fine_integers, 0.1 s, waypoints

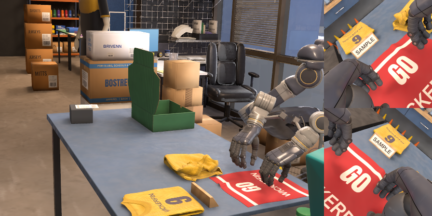R 454 -73 856, -1 12 -99, 97 25 2, 34, tips 14 22 125, 21 71 126, 4 71 125, -12 72 121, -28 73 109. L 459 74 856, -1 -13 -99, -97 26 -2, 34, tips 15 -22 124, 21 -71 125, 4 -71 125, -13 -73 121, -28 -74 109. Base. Camera 1328 1074 1385, -41 -88 -23, -91 41 3
45442,-7338,85587,-18649,-24216,-1406,3382,1447,2233,12476,2077,7109,12553,383,7121,12534,-1217,7239,12120,-2790,7343,10946,45904,7442,85586,18561,-24192,1399,3420,1531,-2188,12395,2103,-7101,12495,395,-7114,12525,-1293,-7251,12134,-2753,-7425,10912,0,0,0

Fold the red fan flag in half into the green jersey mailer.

45477,-7307,85387,-18658,-24182,-1446,3375,1459,2219,12475,2075,7032,12548,382,7181,12526,-1214,7246,12117,-2779,7281,10946,45879,7434,85347,18567,-24205,1375,3430,1544,-2166,12397,2109,-7199,12497,393,-7091,12527,-1291,-7191,12185,-2730,-7405,10899,-7,4,0
